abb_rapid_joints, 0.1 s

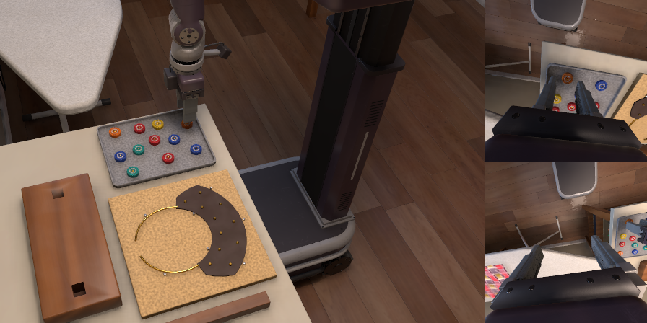R joints -9 25 23 128 0 4 10, 318 -146 234, 0 0 -100, 0 100 0, 94. L joints -14 53 43 84 3 0 10, 371 114 52, 1 0 -100, 1 100 0, 38. Torso joints 927. Base. Camera 639 991 924, -29 -60 -75, -93 36 7
T_ROB_R: MoveAbsJ [-9.5,24.5,23.5,128.1,-0.1,4.0,9.5], vmax, fine, tool0;
T_ROB_R: g_MoveTo 94.0;
T_ROB_L: MoveAbsJ [-13.6,52.7,43.0,84.1,3.3,-0.3,9.9], vmax, fine, tool0;
T_ROB_L: g_MoveTo 38.1;
Set_torso [927.2];
Set_base [0.0,0.0,0.0];

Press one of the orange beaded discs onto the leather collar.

T_ROB_L: MoveAbsJ [-13.3,52.7,44.6,82.3,2.9,0.0,10.0], vmax, fine, tool0;
Set_base [0.1,0.0,0.0];
